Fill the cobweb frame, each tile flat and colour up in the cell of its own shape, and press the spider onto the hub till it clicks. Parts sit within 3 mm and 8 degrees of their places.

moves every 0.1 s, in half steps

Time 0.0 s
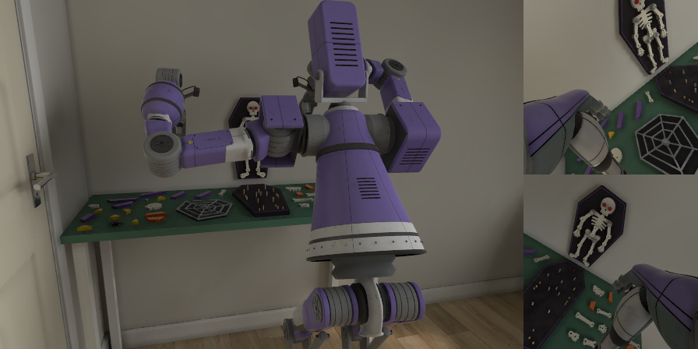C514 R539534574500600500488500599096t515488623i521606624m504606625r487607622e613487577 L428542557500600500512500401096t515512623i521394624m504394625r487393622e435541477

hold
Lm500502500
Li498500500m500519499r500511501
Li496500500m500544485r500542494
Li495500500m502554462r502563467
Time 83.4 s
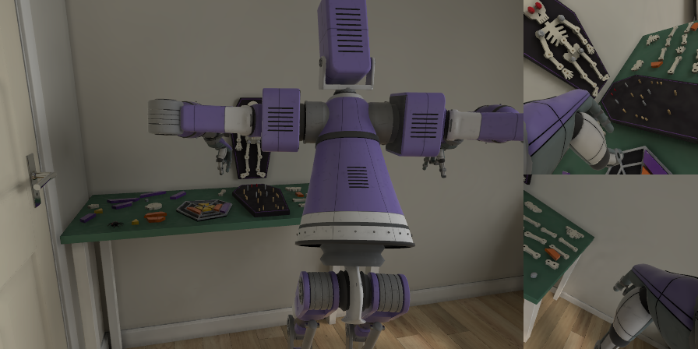C514 R663574575500600500487500599072t515488623i515606624m506544574r490540566e680521478 L464576582499600499462499407017t515476624i515431625m506456574r490460566e434518490

L499484506503474499500
hold
hold
hold
hold
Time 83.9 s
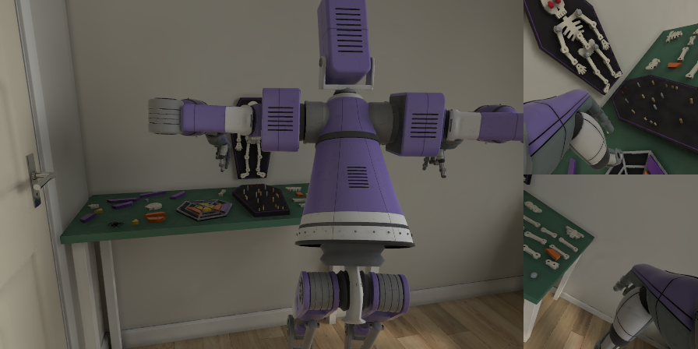C514 R663574575500600500487500599072t515488623i515606624m506544574r490540566e680521478 L463573584500600500478500403017t515476624i515431625m506456574r490460566e435517490

hold
B499503498
B497508494
L498500499 B494514489
B492520484
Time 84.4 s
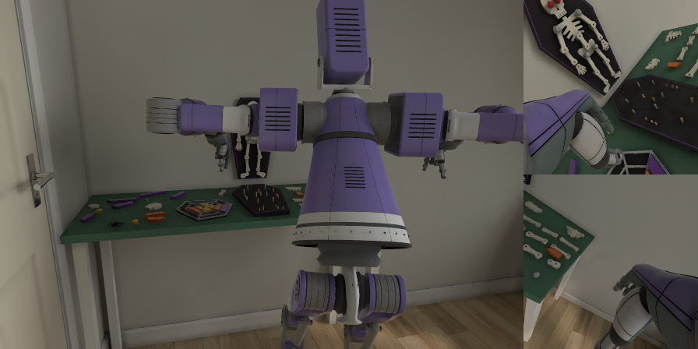C514 R662574572500600500488500599072t515488623i515606624m506544574r490540566e677521475 L462573584500600500476500403017t515476624i515431625m506456574r490460566e432517491

B490525480
B488530477
B487533475
B487535473
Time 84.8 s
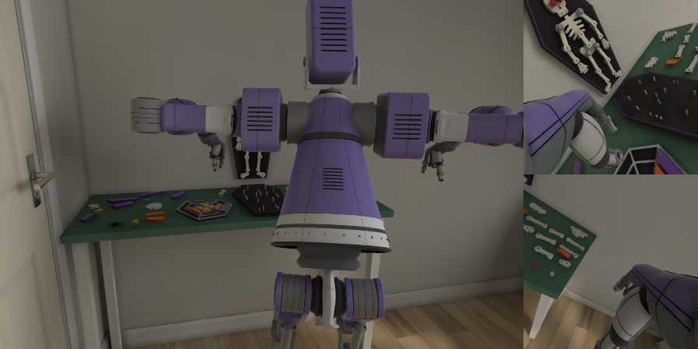C514 R654574561500600500495500600072t515488623i515606624m506544574r490540566e664521463 L456573586500600500470500405017t515476624i515431625m506456574r490460566e420517495

B486537471
B486536472
B486535472
B487534473
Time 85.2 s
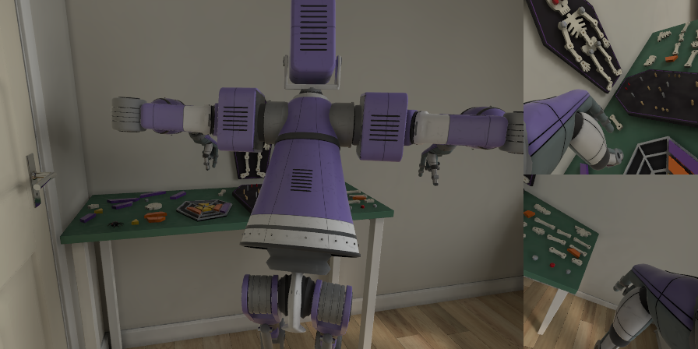C514 R644574547500600500503500600072t515488623i515606624m506544574r490540566e645521449 L449573589500600500462500408017t515476624i515431625m506456574r490460566e405517501

B488531475
B489528478
B491523482
B493518486
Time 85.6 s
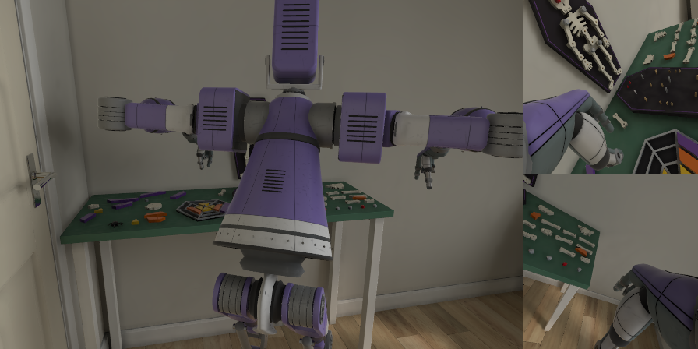C514 R635574537500600500510500600072t515488623i515606624m506544574r490540566e630521439 L443573592500600500456500410017t515476624i515431625m506456574r490460566e393517507

B496512491
B498506495
hold
hold
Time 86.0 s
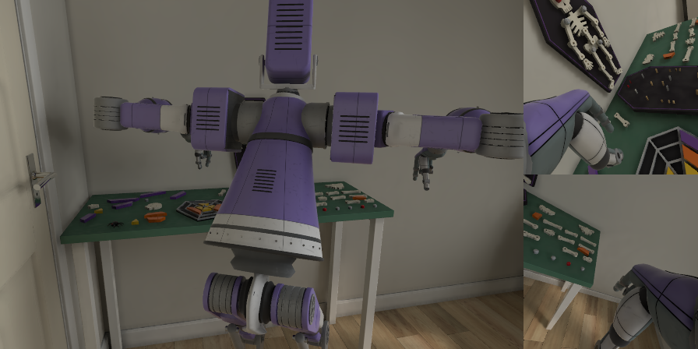C514 R633574535500600500512500599072t515488623i515606624m506544574r490540566e625521436 L442573593500600500454500411017t515476624i515431625m506456574r490460566e390517509

hold
hold
Lt500499500
L488504497500498500500
